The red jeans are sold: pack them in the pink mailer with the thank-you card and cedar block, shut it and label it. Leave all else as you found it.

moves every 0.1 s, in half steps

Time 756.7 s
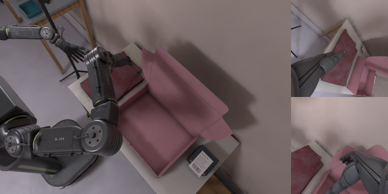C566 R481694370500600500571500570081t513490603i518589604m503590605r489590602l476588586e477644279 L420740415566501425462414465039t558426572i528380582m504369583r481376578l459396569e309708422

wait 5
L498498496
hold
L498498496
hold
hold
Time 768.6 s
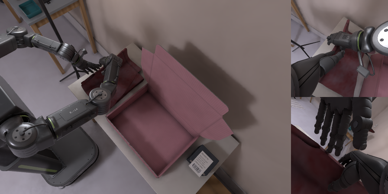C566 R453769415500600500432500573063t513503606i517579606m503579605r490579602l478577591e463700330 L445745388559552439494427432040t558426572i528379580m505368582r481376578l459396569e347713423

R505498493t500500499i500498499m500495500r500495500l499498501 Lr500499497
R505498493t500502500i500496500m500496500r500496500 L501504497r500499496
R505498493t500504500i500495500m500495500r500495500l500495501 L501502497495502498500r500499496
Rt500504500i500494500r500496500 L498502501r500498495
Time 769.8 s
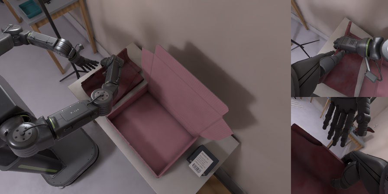C566 R455769413500600500432500573036t513514605i517562605m504562605r490562602l477569592e465699328 L441743392560548436492424436040t558426572i528378580m504369584r480376578l459396569e340712425

R501498493t500505500i500495500m500495500r500495500 L478482522496500496500
Rt500505500i501500500m500496500r500495500 L471474528495500494500
R502498495t500505500m500495500r500499500 L465466533494500492500
Rt500505500i500502500m500500499r500501500 L456454542491500491500
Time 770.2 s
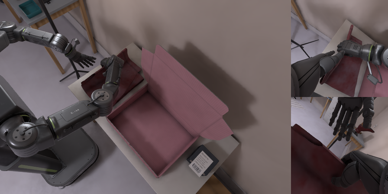C566 R455769413500600500432500573027t513519605i518560605m504557606r490558603l477569592e465699328 L436739397562544435490422438039t558426572i528378580m504371585r480376578l459396569e333708427

R502498495t500507500m500501500 L450446552488500488500
Rt500510497i500494499m500495498r500497499 L442436558485500487500
Rt502523491i500486497m500489497r500495499l500499500 L436428565484502486500
Rt504535482i499480493m500485494r500492498l500497500 L432420569483502484500
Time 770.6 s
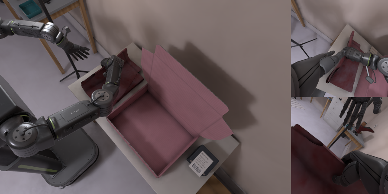C566 R456769412500600500432500573023t513523604i518558605m503558605r490559602l477569592e465699328 L427729407564534431484418444039t558426572i528378580m504371585r480376578l459396569e320702428

Rt504536482i499481494 L433420569482500482500
Rt505536482m501485495r501493498 L452442548487500487500
Ri500482494r501493498l500498500
Rt505536481m501485494l500498500 L494490505
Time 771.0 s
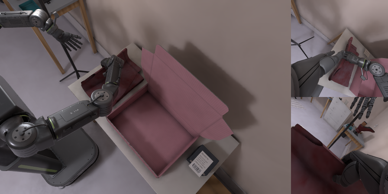C566 R456769412501600500432500573021t513524604i518557605m504557606r490558602l477566592e465699328 L418718416566523429477416451039t558426572i528378580m504371585r480376578l459396569e309696428

Rl500498500
hold
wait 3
R498500496 L500500496
L499500494
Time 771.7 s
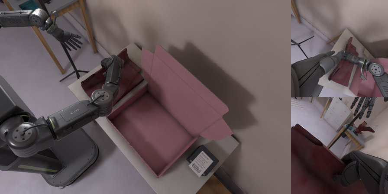C566 R456769412501600500432500573020t513524604i518557605m504557606r490558602l477565592e465699328 L418718416566523429477416451039t558426572i528378580m504371585r480376578l459396569e308696428

hold
hold
hold
R502470490504502503500
R508440485505502506500
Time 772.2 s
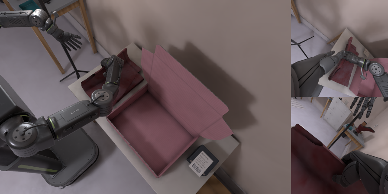C566 R456768412500600500432500573020t513524604i518557605m504557606r490558602l477565592e465699327 L418718416566523429477416452039t558426572i528378580m504371585r480376578l459396569e308696427

R514412479508502507500
R516400479509500509500l500497500e539456461
R516394479509500509500e536452460
R514390479510500511500e532454462
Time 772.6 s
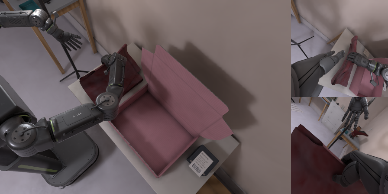C566 R458755409497600504432495573020t513524604i518556605m504556605r490558602l477563592e472691320 L418718416566523429477416452039t558426572i528378580m504371585r480376578l459396569e308696427

R514384479512500510500l500497500e530458461
R516380479512500512500e527458460 L499498498
R516374479512500512500e523458462
R518372478513500513500t501536481m500487495r500496499l500498500e521458465
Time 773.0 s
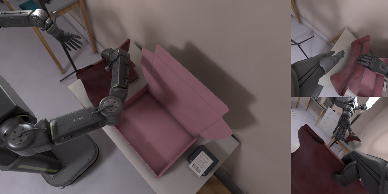C566 R461734406490599511433485572020t516524604i518557605m504555605r490556602l477560592e478684313 L418718416566523429477416452039t558426572i528378580m504371585r480376578l459396569e308696427

R516368479513500513500e517458467
R516372479513500513500e514464469 Le504494503
R510406484l500498500e507478479
R505448488e503488492
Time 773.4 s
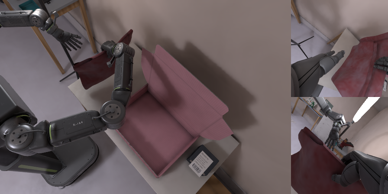C566 R463716404484597518434476571020t515524604i518557605m503555605r490555601l477559592e480678307 L418718416566523429477416452039t558426572i528378580m504371585r480376578l459396569e308695428

Re500494504
Rt500536481l500498500
hold
hold
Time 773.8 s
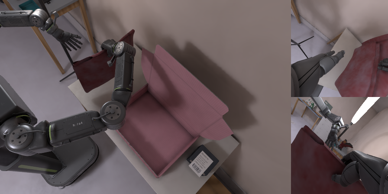C566 R464712403483597519434475571020t515523604i518557605m503555605r490555601l477557592e480677306 L418718416566523429477416452039t558426572i528378580m504371585r480376578l459396569e308695428

Lt501502502i500500501
R498494496 Lt505519513i497507509m500503503r501502502l500500501
Lt495547527i493519517m500515512r503509510l503503504
Lt467570530i491526520m499528517r506519517l508505508
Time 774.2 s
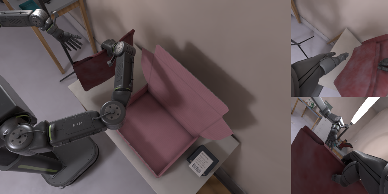C566 R463712403483597519434474571020t515523604i518557605m502555605r490555601l477557592e480677306 L418718416566523429477416451046t561436580i527382585m504373589r481377580l459396569e308695428

Rt499536481l501498500 Lt454562519i492524515m499531514r507524518l511510512
Lt463538506i496514507m499521507l514513513
Lt482521497m500512502r503513506
Lt491510497m500506500r502510504
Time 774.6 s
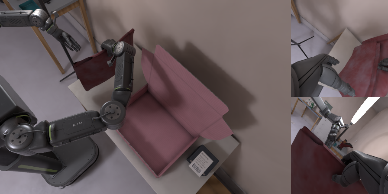C566 R463712403483597519434474571020t514523604i518557605m502555605r489555601l477556592e480677306 L418718416566523429477416451081t518505605i518411604m503407605r488403600l474410584e308695428

Lr501507502
R494478479500504500500 Lt496499500i500502501m500504500r500507501l501502501
R484450445500510500500 Lr500504500
R477426413502516499500 Lt499496501i500505501m500505500r500505500l501503502
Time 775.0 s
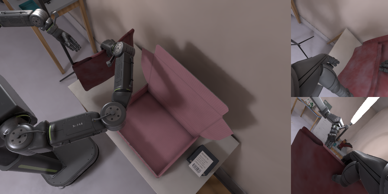C566 R463710401483597519436475572020t514523604i518556605m502555605r489555601l477556592e481675303 L418718417566523429477416452081t513508604i518412605m503412605r489413602l476413586e308695428

R477418395502520499500 Lt500491502i500503501m500502501l501503502
R484424392501526502500e510452381 Lt500496500m500503500
R493436396499530503500t498536481l500498499 Lt500496501i500502500m500502500r500503500l500502501
R505448402499534503500 Lt500487501i500508501m500505500r500505500l500504502
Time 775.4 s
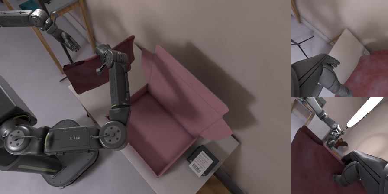C566 R460698384486597522446474580020t514523604i518556605m502555605r489555602l477556592e484667283 L418718416566523429477416451074t513502605i518416606m504416605r489416602l477416588e308695428

R516460405498538501500 L499500498502500499500t500499499i500499499m500502500r500502500l500498499
R525470407500542500500 L499500498504502498500t500500499i500502499m500505500r500506500l500502501
R535480409500546500500 L501500497508506498500t500502499i500502499m500505500
R541486411500548500500 L504502498513510496500t500498500i500504500m500505500r500505500l500507503
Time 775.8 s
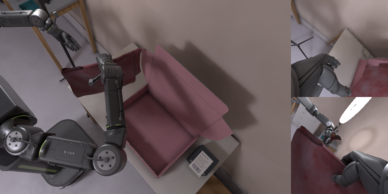C566 R464693369492597525467474591020t513523604i518556605m502555605r489555602l477557591e481665264 L418718416566524428476417450066t513499605i518420605m504421605r490422602l477418589e308695428

R544488413500548500500 L505502497518516496500m500501500
R544490413500550500500 L506504499523520493500t500486500i500507501m500503500
R547492410500550500500 L508504498527524491500t500499500i500502500
R550494406500550500500 L511506499532528489500t500498500i500502500r500501500
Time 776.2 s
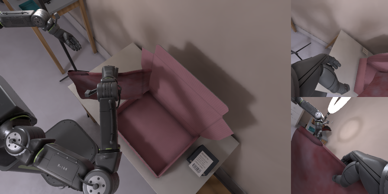C566 R471692356498596526491474596020t513523604i518556605m502555605r489555602l477557591e475668247 L419719416560529425469423445054t513491605i518425606m504424605r490424602l477423591e310696428

R554496402498550501500 L513506498534530488500t500505499
R557498398498550501500 L513508498536530487500i500501500m500501500r500501500l500501501
R561500394500550500500 L512508496536530487500t500502500
R567502391500550500500 L510508497536530487500t500499500i500499500r500501500
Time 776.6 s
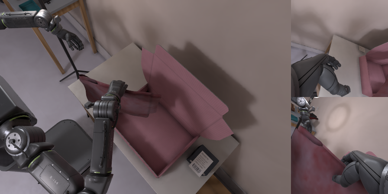C566 R481692340505597526519474595020t513523604i518556605m502555605r489555602l477557591e465674232 L422721416549540423454437438056t513495604i518426606m504426605r490425602l476423591e313698429

R568502389499548498500e435540436 L510506497536532487500t500500501i500501500m500501500
R569504388497550499500e437540444 L510506497537532489500t500498500i500499500r500501500l501500500
R570504385497550499500e438538451 L510506497537530489500t500493500i500503500m500502500l500499500
R571504387498550501500e441530458 L512506496537530489500t500501500i500499500m499500500r500501500l500500499
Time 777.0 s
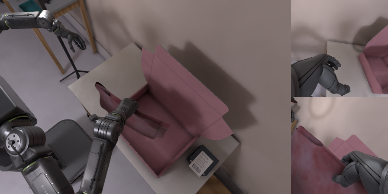C566 R494693319513596523549474583020t513523604i518556605m502555605r489555602l477557591e454680222 L424723415537555425436457436053t513492605i518426606m504427605r490426602l477425592e317699429

R570506385500550500500e445528465 L512508496536530487500t500494500i500504500m500503500
R556504405500540500500 L510508497536532487500t500502500i500501500m500501500r500501500l499499499
R533500441497526499500 L510508497536532487500
R513496476 L510506497536532487500t500501500r500501500l499499499
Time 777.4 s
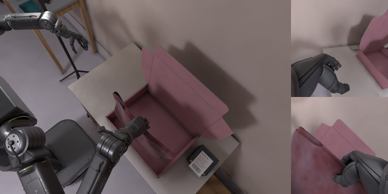C566 R505695302518596520568474569020t513523604i518556605m502555605r489555601l477557591e446684217 L426725415528568432422475442050t513491605i518428606m503429605r490427602l477428592e319700429

L510508497536530487500t500501500i500501500l500498499
L510508497537530489500t500499500i500500499m500501500r500501500l500499499
L509508496537530489500t500501500i500501500r500501500
L509508496537532489500t500499500r500501500l499498499
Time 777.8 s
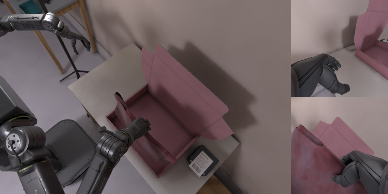C566 R505695302518597518569474568020t513523604i518556605m502555605r489555602l477557591e446684217 L428726415523578442413490452050t513492605i518429605m503429605r490428602l478429593e322701429

L506508495534532488500t500500499i500501500r500501500
Rt499537481m502487495r501497500l499498500 L509508496534532488500t500497500i500502500m500501500r500501500l499498499
L509508496536530487500t500492500i500505500m500503500l499498499
L509508496536530487500t500500501i500501500m500501500r500501500
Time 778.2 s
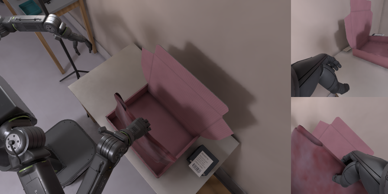C566 R505695302518597518568474568020t513523604i518556605m504555605r490556602l476557592e446684217 L430728415519588457404507471046t513489605i518431605m503430605r490429602l477431593e324701429

L506508495536532487500t500502500l500499499
R495494498502500499500 L506508495536532487500i500499500r500501500l500501499
Rm500488495r500496499l501496500 L506508495537532489500l499497499
R496494500 L506508495537530489500t500500499m500501500r500501500l499497498
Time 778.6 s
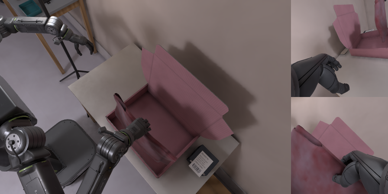C566 R505695301518597519568474568020t513523604i518556605m504555605r490556602l476557592e445684216 L431730414519594473402518492047t512491605i518431605m503431605r490430602l478433594e326702429

L506508495536530487500t500499500l499496498
L507510496536532487500t500497500i500502500r500501500l499497498
L507512496536532487500t500499500i500501500m500501500l499497498
L507510496536532487500i500501500r500501500l499498498
